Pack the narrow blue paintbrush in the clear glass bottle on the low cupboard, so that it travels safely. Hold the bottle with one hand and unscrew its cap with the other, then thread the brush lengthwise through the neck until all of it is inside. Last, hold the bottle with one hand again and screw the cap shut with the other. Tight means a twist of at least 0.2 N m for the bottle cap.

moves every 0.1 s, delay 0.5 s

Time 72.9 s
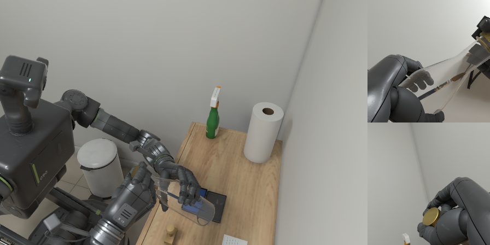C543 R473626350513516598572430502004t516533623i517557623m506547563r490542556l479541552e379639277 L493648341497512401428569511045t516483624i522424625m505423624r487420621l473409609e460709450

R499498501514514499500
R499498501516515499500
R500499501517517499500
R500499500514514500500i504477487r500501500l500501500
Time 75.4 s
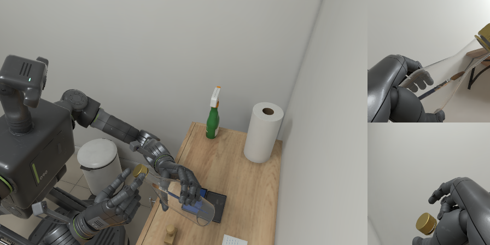C543 R469625343557473578556444439040t515511624i515588625m506544572r490540562l479539556e371659271 L493648341497512401428569510045t518483624i521423625m505423623r487420621l473410609e459709450

Ll500506502
hold
L499498502
L500503515500499504500m500510497l500501500
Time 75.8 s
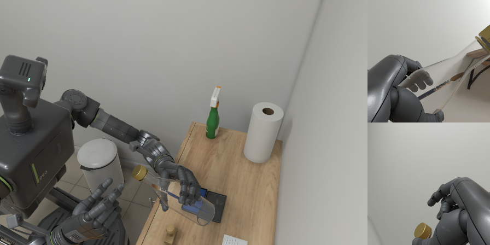C543 R460624336557473578556444439038t515510625i515583625m506544574r490540565l479538558e358660270 L493648341497512401428569510044t516483623i521423625m504423623r488420621l473409608e459709450

R499499501 L501509533499498509500
L503516549498496514500
L504517555498496516500
L504519556499495516500
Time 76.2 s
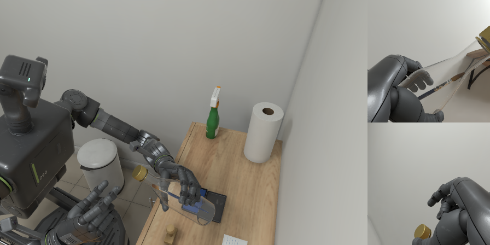C543 R459624335557473578556444439038t515510625i515583625m506544574r490540566l479539559e356661270 L493648341497512401428569510044t516483623i521423625m504423623r487420621l473413609e459709450

L504519556499495516500
L503519555499496517500e480512542
L504518556498496517500e480507545
L504519557498496517500e479504548
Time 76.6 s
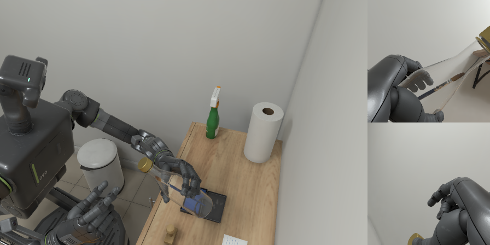C543 R459624334557473578556444439038t515510625i515583625m506544574r490540566l479539559e356661270 L494651351499510401421561507044t516483623i521423625m503423623r487420621l473413609e456714456

L504519557498495516500e477501547
L504519556499495517500
L505518556499495517500
L505520552499496516500
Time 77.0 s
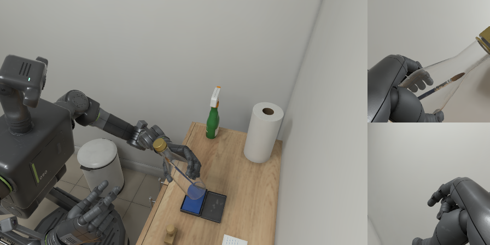C543 R459624335557473578556444439038t515510625i515583625m506544574r490540566l479539559e356661270 L496659372503509400410543501044t516483623i521423625m503423623r487420621l473413609e448721471

L506522548499497514500
L506523534499498510500
L507522517499498506500
L506520504500499502500
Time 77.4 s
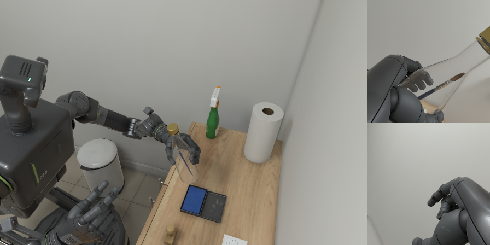C543 R459624335557473578556444440038t515510625i515583625m506544574r490540566l479539559e356661270 L498667393508507401403521494044t516483623i521423625m503423623r487420621l473413609e439722489

L505517499
L503512499
L500509500
L499505501
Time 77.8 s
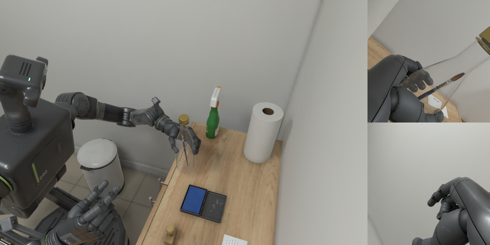C543 R459624335557473578556443440038t515510625i515583625m506544574r490540566l479539559e356661270 L501676411511508401401503490044t515483623i521423625m503423623r487420621l473413609e429719505

hold
hold
hold
hold
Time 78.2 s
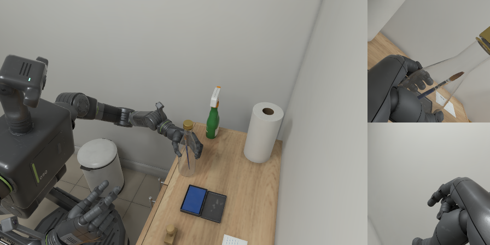C543 R459624335557473578556444439038t515510625i515583625m506544574r490540566l479539559e356661270 L504683412511508401401501489044t515483623i521423625m503423623r487420621l473413609e426721505

L499498500t501469493i500514498m501509498r500504500l500501500
Lt500486498i500506499m501504499r500502500l500501500
Lt501500500i500500501m499500500r501500500l500499500
Lt500501500i500499500m500499500r500499500
Lt501501500i500499500m500499500r500498500l500498500
Lt501501500i500499500m500498500r500497500l501501500
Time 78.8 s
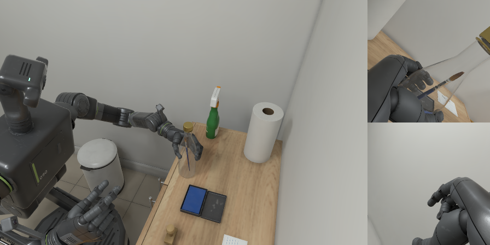C543 R459624335557473578556444439038t515510625i515583625m506544574r490540566l479539559e356661270 L504685412511508401401501489044t515483623i521423625m503423623r487420621l473413609e425721505

Lt501503500i500497500m500496500r500496500l500498499
Lt500510501i500490500m500490501r500491500l500494498
Lt500516500i500487500m500487501r500489500l500490497
Lt500511500r500493500l500494498
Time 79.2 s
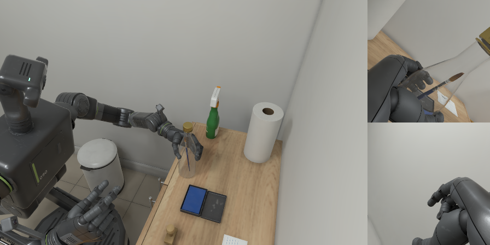C543 R459624335557473578556444439038t515510625i515583625m506544574r490540566l479539559e356661270 L504685412511508401401501489049t515485624i521421625m503422624r487419621l472411609e425721505

Lt500504500
Ll499500500
Ll500502501
L498496507t500505500i500494500m501494500r500494500l500497499
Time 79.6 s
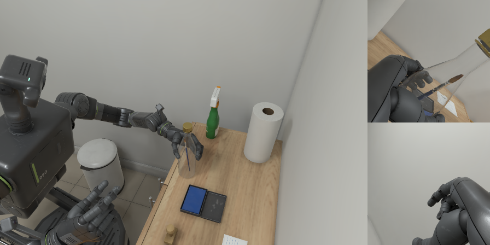C543 R459624335557473578556444439038t515510625i515583625m506544574r490540566l479539559e356661270 L503685412511508401401501489059t515490624i521417625m503417624r487413621l473408608e425721505

L497492516t500511499i500492500m501488500r500489500l500493496
L497489523t500511499i500492500m500488501r500488500
L496489524i500495499
L496489524i500496499l499496498
L496488524l499496498e491476525
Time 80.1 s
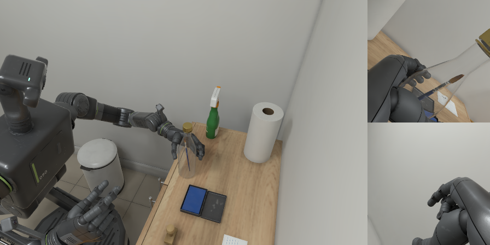C543 R459624335557473578556444439038t515510625i515583625m506544574r490540566l479539559e356661270 L504685412511508401401501489078t515500624i521407625m503407625r487407621l472403606e425721505

L497487524e491474525
L497486523
L496482525
L495478530
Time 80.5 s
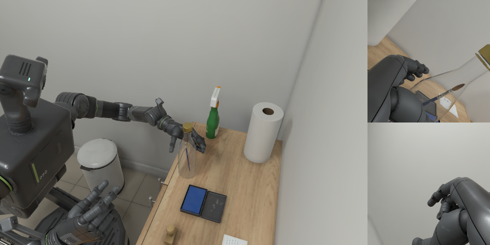C543 R459624335557473578556443440038t515510625i515583625m506544574r490540566l479539559e356661270 L503681420512508401401501489096t515512623i521397625m504394626r487393621l473399604e422714514

L495473532
L495471533
L496477523
L497488512
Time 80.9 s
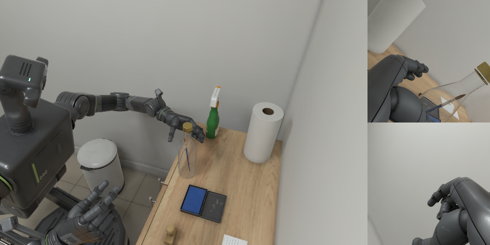C543 R459624335557473578556444440038t515510625i515583625m506544574r490540566l479539559e356661270 L502678428511508401401501489096t515512623i521394624m504393626r487393621l472396602e419707521

hold
hold
hold
hold
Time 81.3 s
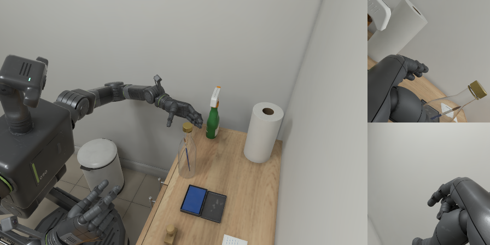C543 R459624335557473578556443440038t515510625i515583625m506544574r490540566l479539559e356661270 L500669440512508401401501488096t515512623i521394624m504393626r487393621l472396602e414697529

hold
L500499499
hold
hold
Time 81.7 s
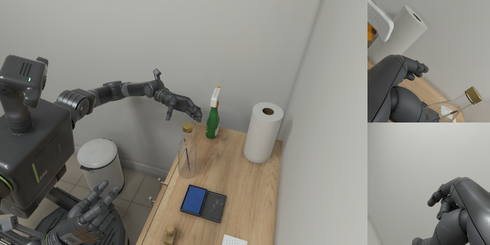C543 R459624335557473578556443440038t515510625i515583625m506544574r490540566l479539559e356661270 L500666443512508401401501489096t515512623i521394624m504393626r487393621l472396602e413697529

hold
hold
hold
hold
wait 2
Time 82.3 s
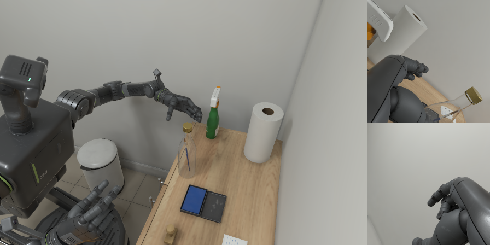C543 R459624335557473578556443440038t515510625i515583625m506544574r490540566l479539559e356661270 L500666443512508401401501489096t515512623i521394624m504393626r487393621l472396602e413697529

hold
hold
hold
hold
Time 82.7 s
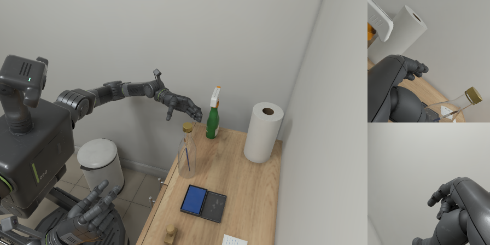C543 R459624335557473578556443440038t515510625i515583625m506544574r490540566l479539559e356661270 L500666443512508401401501488096t515512623i521394624m504393626r487393621l472396602e413697529

hold
hold
hold
hold
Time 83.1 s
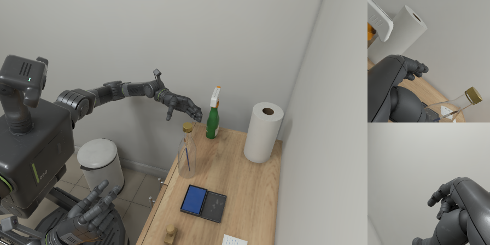C543 R459624335557473578556443440038t515510625i515583625m506544574r490540566l479539559e356661270 L500666443512508401401501488096t515512623i521394624m504393626r487393621l472396602e413697529

done
